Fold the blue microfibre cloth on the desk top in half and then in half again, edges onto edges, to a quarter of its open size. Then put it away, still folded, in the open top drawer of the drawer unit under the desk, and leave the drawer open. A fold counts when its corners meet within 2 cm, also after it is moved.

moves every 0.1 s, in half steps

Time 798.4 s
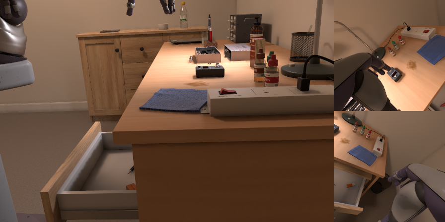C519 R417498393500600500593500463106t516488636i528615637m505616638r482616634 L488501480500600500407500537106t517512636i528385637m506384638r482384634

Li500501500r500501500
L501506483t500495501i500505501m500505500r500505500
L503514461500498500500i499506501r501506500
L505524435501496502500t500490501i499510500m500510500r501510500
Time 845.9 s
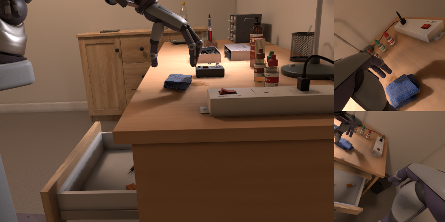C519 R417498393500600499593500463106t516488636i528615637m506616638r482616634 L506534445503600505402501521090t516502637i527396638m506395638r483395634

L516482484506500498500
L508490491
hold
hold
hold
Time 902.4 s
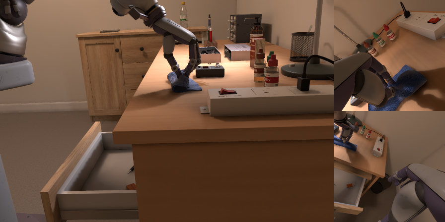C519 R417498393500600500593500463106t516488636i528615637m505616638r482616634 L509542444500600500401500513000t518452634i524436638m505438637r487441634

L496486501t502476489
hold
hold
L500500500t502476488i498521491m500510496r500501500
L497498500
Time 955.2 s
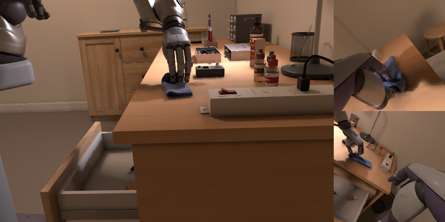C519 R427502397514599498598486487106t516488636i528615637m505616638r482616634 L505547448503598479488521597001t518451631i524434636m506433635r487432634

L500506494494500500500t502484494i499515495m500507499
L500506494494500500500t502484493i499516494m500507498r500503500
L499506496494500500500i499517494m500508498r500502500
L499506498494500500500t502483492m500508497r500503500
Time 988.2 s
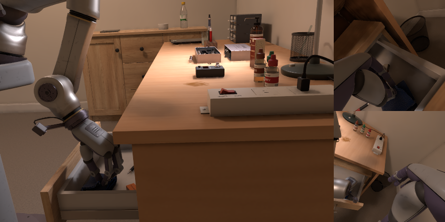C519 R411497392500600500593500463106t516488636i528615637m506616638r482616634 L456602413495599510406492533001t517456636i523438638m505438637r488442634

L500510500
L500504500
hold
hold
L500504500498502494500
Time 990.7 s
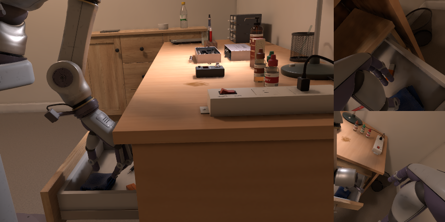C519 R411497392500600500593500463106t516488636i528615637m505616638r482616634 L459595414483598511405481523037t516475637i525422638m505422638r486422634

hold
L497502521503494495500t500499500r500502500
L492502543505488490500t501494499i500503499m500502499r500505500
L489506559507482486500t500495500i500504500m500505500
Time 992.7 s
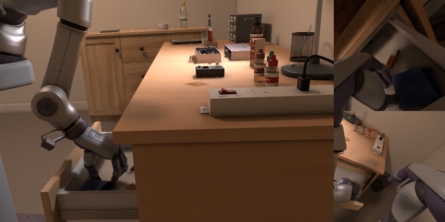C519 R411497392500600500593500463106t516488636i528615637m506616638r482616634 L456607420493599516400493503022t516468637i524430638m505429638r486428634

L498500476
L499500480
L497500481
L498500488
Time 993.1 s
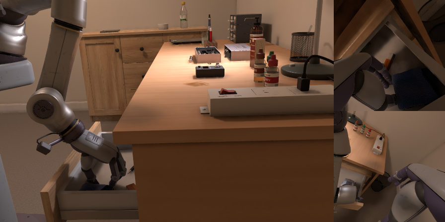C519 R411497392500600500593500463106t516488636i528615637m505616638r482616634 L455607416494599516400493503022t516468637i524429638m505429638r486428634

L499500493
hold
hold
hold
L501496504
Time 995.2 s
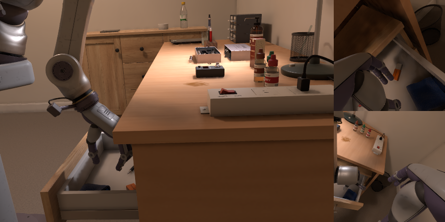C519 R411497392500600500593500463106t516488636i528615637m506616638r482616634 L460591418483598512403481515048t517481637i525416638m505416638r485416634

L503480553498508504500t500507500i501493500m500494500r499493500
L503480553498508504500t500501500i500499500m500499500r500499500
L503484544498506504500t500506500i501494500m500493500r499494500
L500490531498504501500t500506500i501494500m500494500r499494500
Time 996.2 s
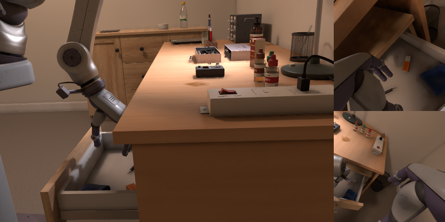C519 R411497392500600500593500463106t516488636i528615637m505616638r482616634 L461586429482598511404480521065t516489637i526408638m506408638r484407634

L494506471499496496500t500492500i500503500m500502500r501506500
L489510459499494493500t500496500i500504500m500505500r500504500
L487512453499494493500t500496500i499508500r500505500
L487512453498494494500t500497500i500505500m500506500r500505500
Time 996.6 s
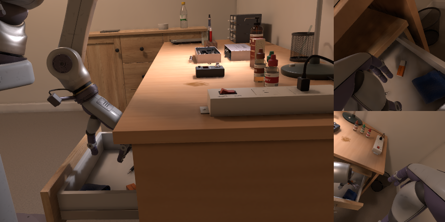C519 R411497392500600500593500463106t516488636i528615637m506616638r482616634 L459588421485598510403483518054t516483637i526412638m505413638r485413634

L487514453498494494500t500496500i499506500m500506500r500505500
L485514458i500505500m500506500r500505500
L486512462500496500500t500494500i499507500m500506500r500505500
L486514465500496500500t500491500m500506500r500505500
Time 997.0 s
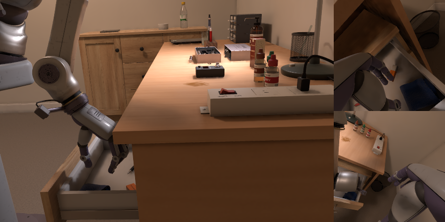C519 R411497392500600500593500463106t516488636i528615637m505616638r482616634 L456591412487599509402486514043t517479637i525420638m506420638r486419634

L487514466t500494500i499507500m500506500r500505500
L489514468500498500500t500495500m500506500r500505500
L487514469t500494500i499507500m500506500r501507500
L485514473499498498500t500495500m500506500r500505500
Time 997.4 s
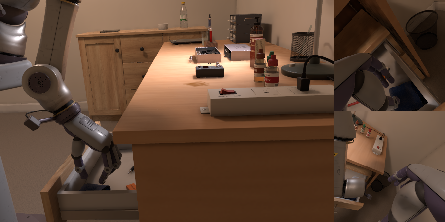C519 R411497392500600500593500463106t516488636i528615637m505616638r482616634 L453595404487599509402486512028t517471637i524427638m506427638r486426634

L488512476t500493500i499507500m500506500r501506500
L490510482m500506500r500505500
L493508488t500495500i499505500m500506500r500505500
Lt500495500i500504500r500505500
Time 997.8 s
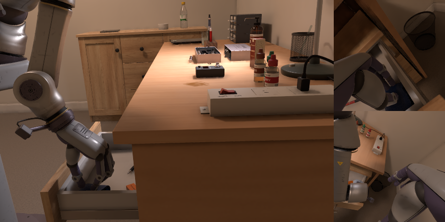C519 R411497392500600500593500463106t516488636i528615637m506616638r482616634 L451597400487599508402486512014t517465637i524434638m505435638r487433634

L499500498t500497499i500502499m500501499
Lt500492498i500505499m500503499r501508500
Lt500495500i500505500m500505500r500504500
Lt499497500i500503500r500505500
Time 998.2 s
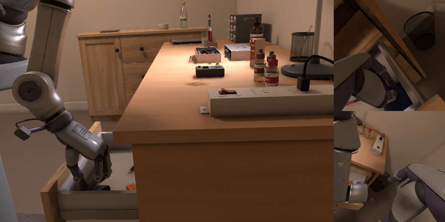C519 R411497392500600500593500463106t516488636i528615637m506616638r482616634 L451597400487599508402486512002t517458636i523439637m505439638r487440634

Lt500498501i500503501m500504501r500503500
Lt500496500i500504500m500503500r500503500
Lt500496500
Lt500496499i500503499m500503499
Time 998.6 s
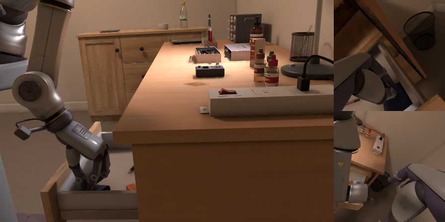C519 R411497392500600500593500463106t516488636i528615637m505616638r482616634 L451597400487599508402486512000t517455637i523442638m506443638r488443634

Lt501490497i499506498m500504499
Lt500496498i500503499m500502499
L500502500t500497499
L500506500t500497499i500503499
L500512500
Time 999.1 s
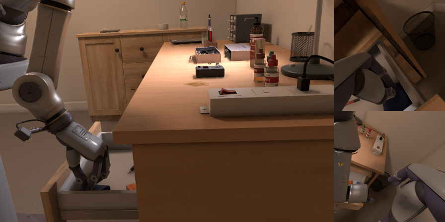C519 R411497392500600500593500463106t516488636i528615637m506616638r482616634 L451598400487599508402486512000t516455637i523443638m506445637r488443634

L500518500
L500522500
L500524500
L500522500m500502500r500504500
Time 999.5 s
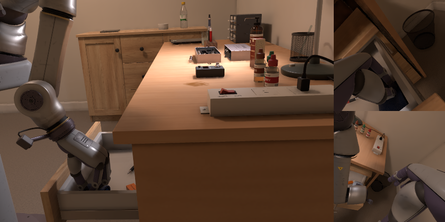C519 R411497392500600500593500463106t516488636i528615637m505616638r482616634 L451603400487599508402486512000t516455637i523443638m505445637r488443634

L500518500t501491497i499506498m500503499
L500514500t502485495i499509497m500505498
Lt502484494i499510496
hold
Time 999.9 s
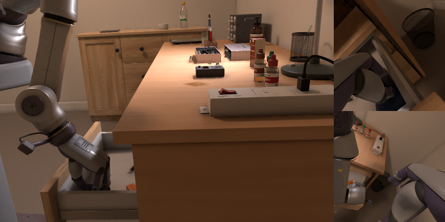C519 R411497392500600500593500463106t516488636i528615637m505616638r482616634 L451605400487599508402486512000t516453636i523444638m505446638r488447634

L500492500m500505498
L498482501
L500472500
L501468502
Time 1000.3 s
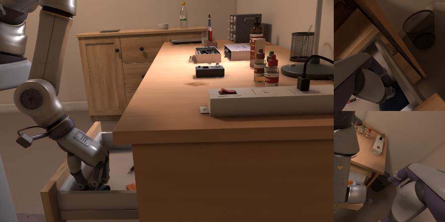C519 R411497392500600500593500463106t516488636i528615637m505616638r482616634 L451600400487599508402487512000t516453636i523444638m505446638r488447634

L506472508
L513476515501500502500
L526478531504500502500
L535480541505500503500t502489496i499508497m500502498r500496500
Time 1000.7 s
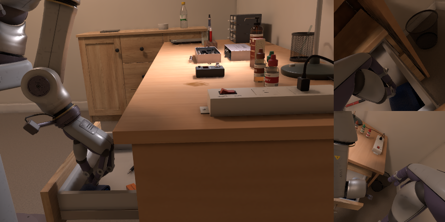C519 R411497392500600500593500463106t516488636i528615637m505616638r482616634 L455595405486599510402485512000t516453636i523444638m505446638r488447634

L536486540504500502500
L529492531506500500500t501491497i499507498m500501499
L515498518t500498499i500503499m500500499r500499500
Lt500499499i500502499m500500499
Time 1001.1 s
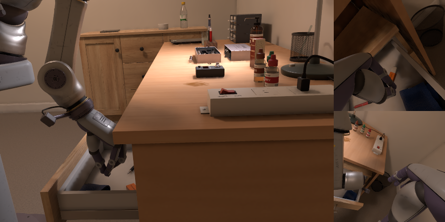C519 R411497392500600500593500463106t516488636i528615637m506616638r482616634 L460594411486598512402484511000t516454637i523443638m505445637r488443634

Lm500500499
Lm500501500
L498498501
L498494513498502501500t500499500i500500499m500499501r500498500
L498490525498506501500t500502500i500498500m500496500r500497500
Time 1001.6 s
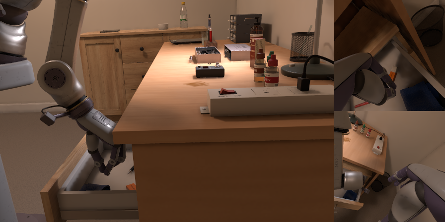C519 R411497392500600500593500463106t516488636i528615637m505616638r482616634 L459593412486598512402484512000t516455636i523443638m505445638r488443634

L497486537498506501500t500509500i501490500m500492500r499492500
L495482546497508503500t500504500i500496500m500495500r500497500
L496480551497508503500t500507500i501493500m500492500r499493500
L495482546497508503500t501502501i500498500m500496500r500496500
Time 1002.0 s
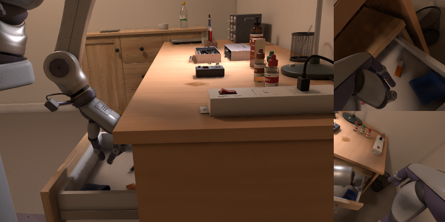C519 R411497392500600500593500463106t516488636i528615637m506616638r482616634 L458589421485598511403483518007t516461636i524436638m506437638r487437634

L495486538498506501500t501508500i501493500m500491500r499491500
L496490527498504501500t500512500i501489500m500488500r499490500
L499496514t500511500i501489500m500489500r499490500
Lr499493500
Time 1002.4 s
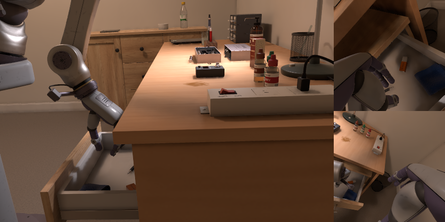C519 R411497392500600500593500463106t516488636i528615637m505616638r482616634 L458587428485598510404483521030t516472637i525425638m506425638r486425634

hold
hold
L496484501t500502500i500499500m500499500r500498500
L488466502500500497500t500502500i500498500m500498500
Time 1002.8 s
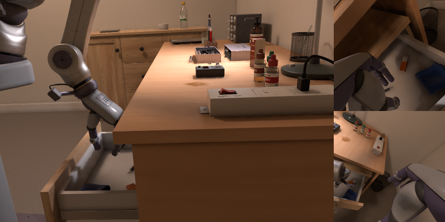C519 R411497392500600500593500463106t516488636i528615637m505616638r482616634 L457586428485598510404483521036t516474637i525422638m505422638r486422634

L483446501499500496500t500508500i501493500m500493500r499493500
L483430501499500496500t500502500i500498500m500498500r500498500
L483418501499500496500t500506500i501494500m500494500r499494500
L483418501499502496500t500502500i500499500m500498500r500499500
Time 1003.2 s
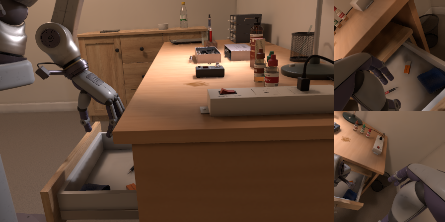C519 R411497392500600500593500463106t516488636i528615637m506616638r482616634 L454571428488599509403486521045t516479637i525418638m506418638r485417634

L484414500499502496500t500508500i501493500m500493500r499493500
L486412499499500496500t500502500i500499500m500499500r500499500
L487408500t500506500i501494500m500494500r499494500
L487410500499502498500t500502500i500499500m500498500r500498500
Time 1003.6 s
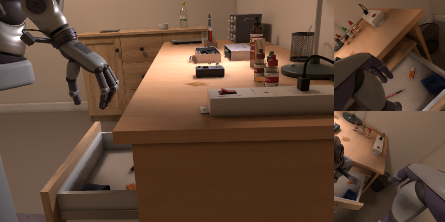C519 R411497392500600500593500463106t516488636i528615637m506616638r482616634 L451552428491599508403490522055t516484637i526413638m505413638r485412634

L492428499499502498500t500507500i501493500m500493500r499493500
L494450500499502498500t500502500i500498500m500499500r500498500
L499474498t500506500i501494500m500494500r499494500
Lt501510500i501490500m500490500r499490500
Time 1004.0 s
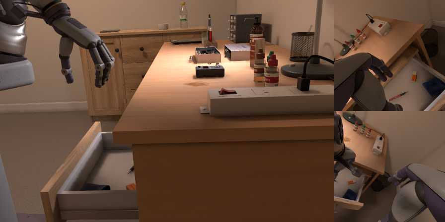C519 R411497392500600500593500463106t516488636i528615637m506616638r482616634 L449540428493600507403491524065t516489637i526408638m506408638r484407634

Lt501515500i501485500m500485500r499485500
Lt501516500i502484500m500483500r499484500
Lt500515499i501490500m500485500
Li501494500r499492500
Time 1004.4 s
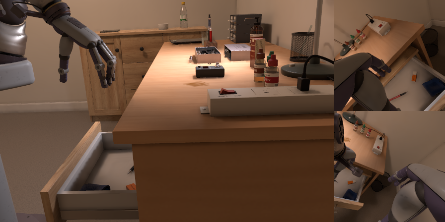C519 R411497392500600500593500463106t516488636i528615637m505616638r482616634 L449540428493599507403491524103t517509637i528389638m505388638r483389634

Li500496499m500496500r500495500
hold
Li500498499
hold
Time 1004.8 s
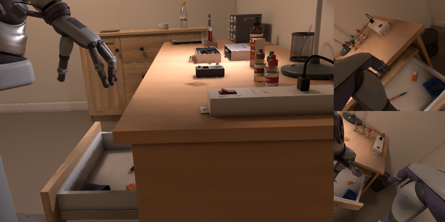C519 R411497392500600500593500463106t516488636i528615637m506616638r482616634 L449540428493599507403491524106t517513636i528386637m506384638r482384634

hold
hold
hold
hold
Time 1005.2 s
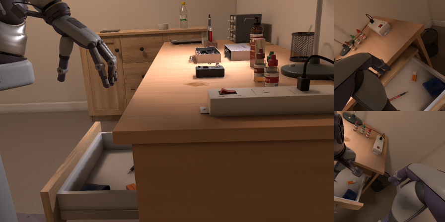C519 R411497392500600500593500463106t516488636i528615637m506616638r482616634 L449540428493599507403491524106t517513636i528385637m505384638r482384634

hold
hold
hold
hold
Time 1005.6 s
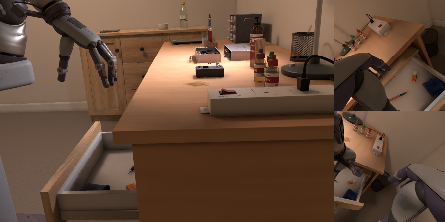C519 R411497392500600500593500463106t516488636i528615637m505616638r482616634 L449540428493599507403491524106t517513636i528385637m505384638r482384634

done
